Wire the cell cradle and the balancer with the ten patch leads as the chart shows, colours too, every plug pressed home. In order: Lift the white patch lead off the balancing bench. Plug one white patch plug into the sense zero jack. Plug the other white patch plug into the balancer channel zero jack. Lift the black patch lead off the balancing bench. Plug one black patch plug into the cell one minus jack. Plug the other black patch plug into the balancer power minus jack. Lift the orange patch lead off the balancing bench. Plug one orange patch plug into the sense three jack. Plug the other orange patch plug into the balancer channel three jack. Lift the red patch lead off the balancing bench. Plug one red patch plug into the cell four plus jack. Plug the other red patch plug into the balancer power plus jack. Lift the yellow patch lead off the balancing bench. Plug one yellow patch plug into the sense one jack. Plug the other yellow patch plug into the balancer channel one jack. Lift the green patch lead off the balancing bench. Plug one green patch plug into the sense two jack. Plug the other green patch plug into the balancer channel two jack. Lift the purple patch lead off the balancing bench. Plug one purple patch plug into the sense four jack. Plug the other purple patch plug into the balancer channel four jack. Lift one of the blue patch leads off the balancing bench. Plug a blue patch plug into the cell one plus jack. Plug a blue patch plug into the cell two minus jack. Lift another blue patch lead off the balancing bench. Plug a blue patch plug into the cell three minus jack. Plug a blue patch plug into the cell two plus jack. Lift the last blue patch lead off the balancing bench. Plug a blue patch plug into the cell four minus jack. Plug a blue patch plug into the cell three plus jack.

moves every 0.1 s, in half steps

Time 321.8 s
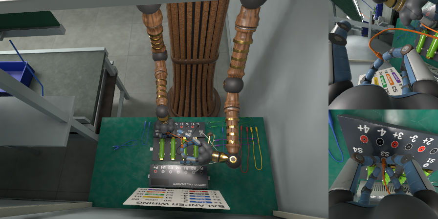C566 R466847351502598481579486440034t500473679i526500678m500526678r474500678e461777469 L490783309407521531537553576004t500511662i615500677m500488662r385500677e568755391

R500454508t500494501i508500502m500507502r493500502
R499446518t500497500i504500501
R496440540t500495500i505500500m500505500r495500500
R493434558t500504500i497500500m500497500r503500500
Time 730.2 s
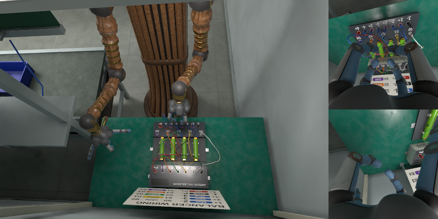C566 R377802322509597478556477421021t500480663i645500659m500521663r354500658e391772433 L489802362495598480584515552045t500532678i532500678m500468679r467500679e529777464

R458476506495506522500 L574496448
R478488503 L581496444498500498500
R494496502 L583494442
R500498502500500502500 L583494442498498498500
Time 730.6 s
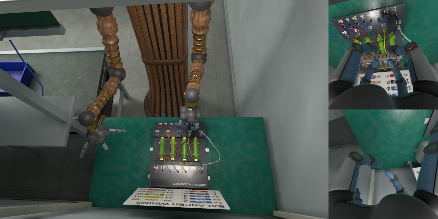C566 R371799322499597476556480420021t500480663i645500659m500521663r354500658e391772433 L507802349495598479584515552045t500532678i532500678m500468679r467500679e526777457

L583492444496498496500
L583492444
L583492444496500496500
L581492444
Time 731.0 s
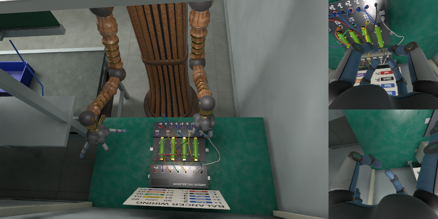C566 R371799322499597476556481420021t500480663i645500659m500521663r354500658e391772433 L525800335497597477584515552045t500532678i532500678m500468679r467500679e522777446

L577494446496498496500
L562494457
L547494470
L525496485
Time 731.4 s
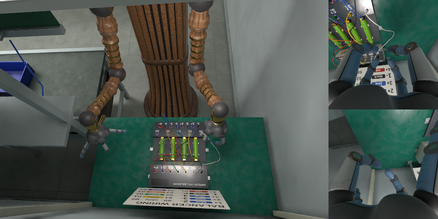C566 R371799322499597476556481420021t500480663i645500659m500521663r354500658e391772434 L539799325498597476584515552045t500532678i532500678m500468679r467500679e520775434

hold
hold
hold
hold
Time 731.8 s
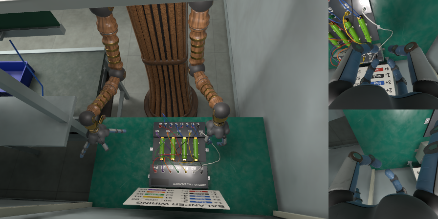C566 R371799322499597476556481420021t500480663i645500659m500521663r354500658e391772434 L540799325498597476584514552045t500532678i532500678m500468679r467500679e520775434

hold
hold
hold
hold
